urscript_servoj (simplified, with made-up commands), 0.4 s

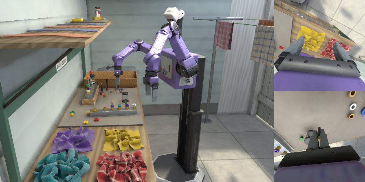R joints 125 65 48 117 72 90 40, 447 -291 158, 0 0 -100, -36 -93 0, 11. L joints 157 -14 -42 113 49 -73 -31, 404 425 291, 0 0 -100, 0 100 0, 94. Torso joints 815. Base. Camera 823 1552 749, -27 -90 -33, -96 28 0
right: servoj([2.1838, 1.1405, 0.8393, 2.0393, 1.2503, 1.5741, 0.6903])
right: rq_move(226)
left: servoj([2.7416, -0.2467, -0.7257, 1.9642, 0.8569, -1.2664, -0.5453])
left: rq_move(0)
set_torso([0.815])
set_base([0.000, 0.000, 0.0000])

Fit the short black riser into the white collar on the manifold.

right: servoj([2.0856, 0.8855, 1.0037, 2.1033, 1.3324, 1.5195, 1.0179])
right: rq_move(255)
left: servoj([2.7441, -0.2470, -0.7266, 1.9621, 0.8569, -1.2720, -0.5423])
set_torso([0.814])
set_base([0.000, 0.000, 0.0002])
